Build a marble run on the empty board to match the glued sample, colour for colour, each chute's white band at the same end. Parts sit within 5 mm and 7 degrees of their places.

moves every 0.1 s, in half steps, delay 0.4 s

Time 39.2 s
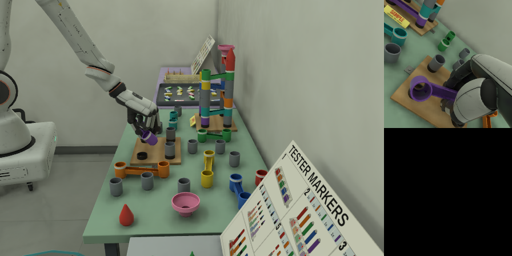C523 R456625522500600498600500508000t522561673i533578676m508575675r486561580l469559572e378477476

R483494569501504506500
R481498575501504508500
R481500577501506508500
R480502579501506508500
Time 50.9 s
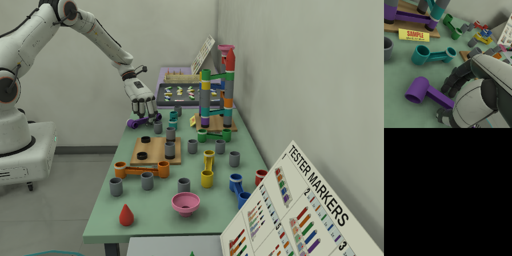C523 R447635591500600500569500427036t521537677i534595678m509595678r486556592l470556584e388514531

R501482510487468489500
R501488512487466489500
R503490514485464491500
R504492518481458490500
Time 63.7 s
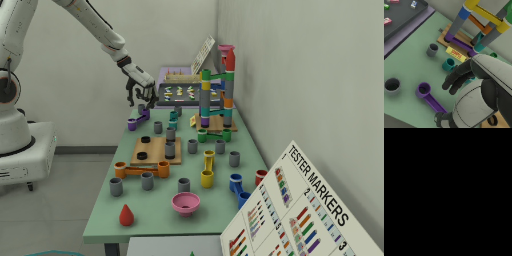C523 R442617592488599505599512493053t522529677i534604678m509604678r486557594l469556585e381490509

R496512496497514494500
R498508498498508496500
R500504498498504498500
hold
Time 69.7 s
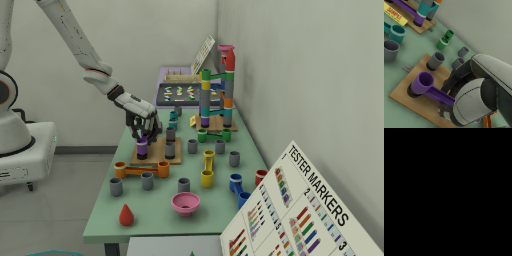C523 R456628520503600498600497506017t521548677i534586678m509586678r486561579l469559572e380477479

R500498498502500504500
R500500498501500506500
hold
R500500498
R500502498
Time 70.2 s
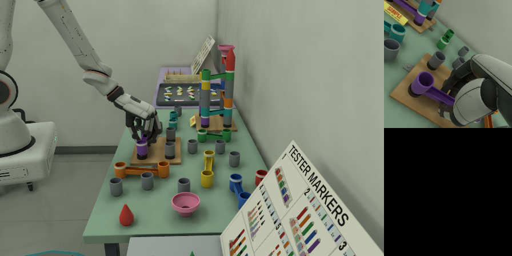C523 R455629520503600498600497506017t521548677i534586678m509586678r486561579l469559572e380477479

R500506498
R500508498
R500508498
R500506498
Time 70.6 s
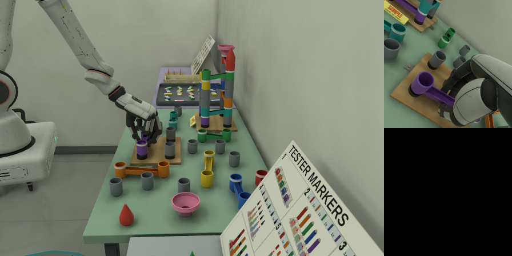C523 R456629520501600498600500506017t521548677i534586678m509586678r486561579l469559572e380478479

R500504498
hold
hold
Rt500512497i499495499m500494498
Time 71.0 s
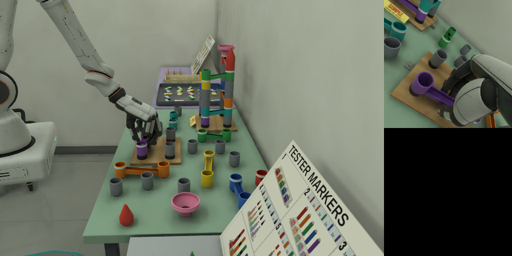C523 R456631520500600498600500506017t521547677i534585678m509585678r486561579l469559572e382478480

R500500498t500504499i500498499m500498499
Rt500499500i500501500m500501500
Rt500499500i500501500m500501500
Rt500499500i500502500m500502500
Rt500498500i500503500m500503500
Rt500494500i500506500m500506500r500499502l500499502
R498498498t500494499i500504500r500496505
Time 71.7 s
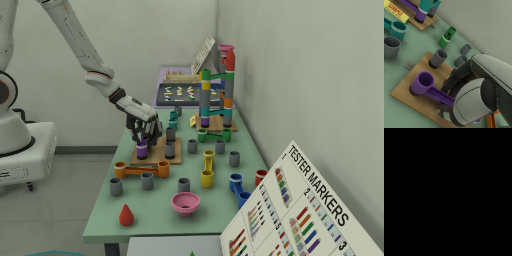C523 R456631520500600498600500506019t521546677i534586678m509586678r486561579l469559572e382478480

Rt500497499r500497509l501497507
Rr500499506l501499504
Rt500501500r500500504l501498507
Rr500500503l501499506
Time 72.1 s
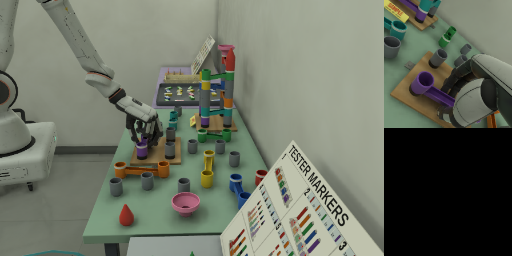C523 R456631520500600498600500506029t521541677i534591678m509591678r486560581l469559573e382478480

R500494498t500496500i500505500m500505500r500499504l501498504
R500476498t500490500i500511500m500510500r500500503l501500502
R502456504t501485500i500515500m500515500r500500503
R504440520500502500500
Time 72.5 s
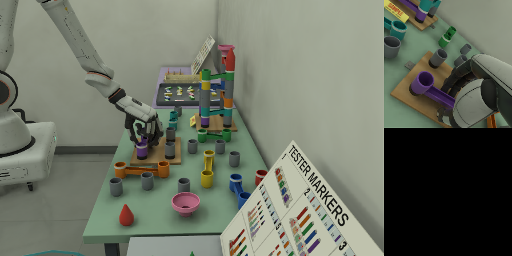C523 R456631520501600498600500506031t521540676i534592678m509593678r486557589l469556582e382478480

R510438543500504500500t500494500l500500501
R517448572500506502500
R523462593500506502500
R527476601500506502500
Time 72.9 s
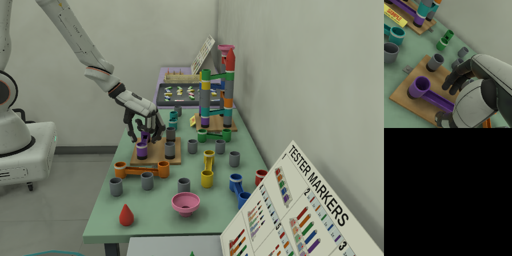C523 R456624521501600498600499505057t521528676i534605678m509606678r486557593l470555584e378477477

R529482601502506500500
R528484603502508500500
R527484601502508500500
R527488601502508498500
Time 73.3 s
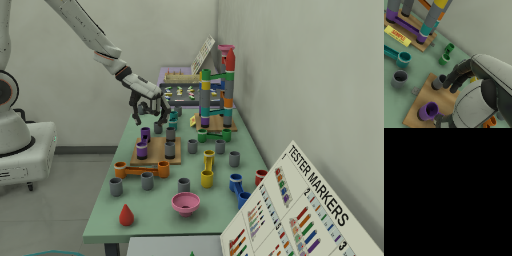C523 R460614538501600498600499500063t521524676i534608678m509609678r486557594l470555585e376477478

R529490601502508498500
R529494601502508500500
R527494601502508500500
R527496601504508498500
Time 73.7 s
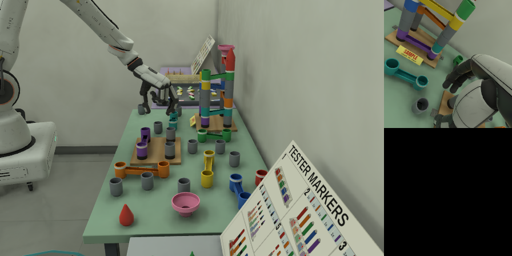C523 R468611564500600498600500493063t521524677i534608678m509609678r486557594l470555585e385484495

R526500603504506498500
R527504601502506498500
R527506597502506498500
R526512591504506498500
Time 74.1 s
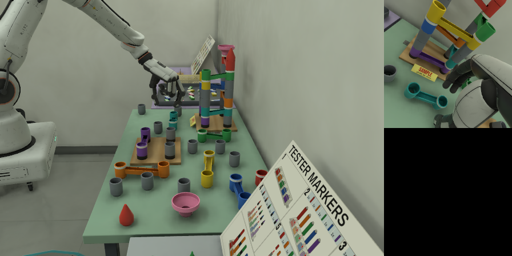C523 R474610587499600499599501486063t521524677i534608678m509609678r486557594l470555585e392495511

R522518580504506498500
R516526564
R512532541502502496500
R506528521
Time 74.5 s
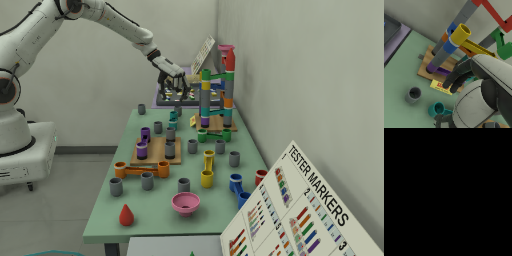C523 R480611606499600499598501482063t521524677i534608678m509609678r486557594l470555585e396509523

R501520508
R500508500
R500500498502500500500
hold
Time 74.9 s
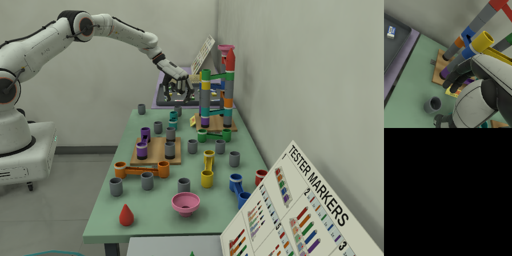C523 R483619619500600499598500478063t521524677i534608678m509609678r486557594l470555585e400529534

hold
R498510496t500505500i500497500m500497500
R498522498t500507500i500496500m500495500
R498530498500500498500i500496500m500495500
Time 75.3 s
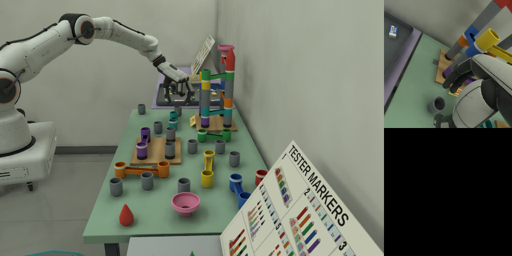C523 R483620619500600500598500479063t521524677i534608678m509609678r486557594l470555585e400530534

R498528498t500504500i500496500m500495500
R496524498t500503500i500496500m500495500
R496522498t500503500i500496500m500495500
R498514498t500504500i500496500m500495500
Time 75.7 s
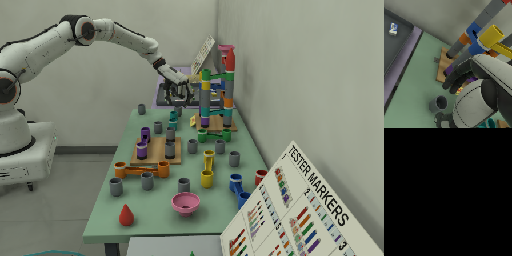C523 R483625619500600500598500479053t521530677i534604678m509604678r486557594l470555585e401532535

R500506498t500504500i500496500m500495500
Rt500504500i500496500m500495500
Rt500504500i500496500m500495500
R498498498t500504500i500496500m500495500
